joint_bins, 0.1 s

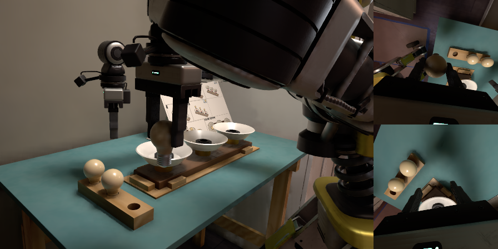R joints 88 10 -80 58 83 -98 21, 553 -58 147, -1 0 -100, 45 -89 0, 70. L joints 112 54 -91 123 -70 97 -52, 341 190 227, 0 0 -100, 85 -53 0, 50. Torso joints 333. Base. Camera 227 630 367, 17 -95 -25, -98 -19 6

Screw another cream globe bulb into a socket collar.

127 119 127 118 126 131 91 163 128 128 128 128 128 128 128 98 128 128 128 128
